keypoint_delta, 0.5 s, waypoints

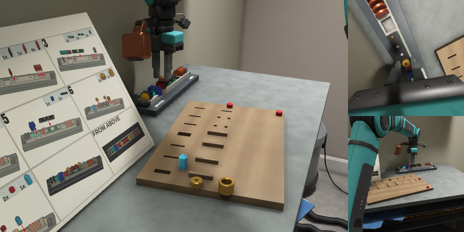R -31 288 944, 0 100 0, 82 0 -57, 26. Camera 358, 0 40 92, 100 -1 0

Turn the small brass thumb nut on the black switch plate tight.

R500499499494501463507500539
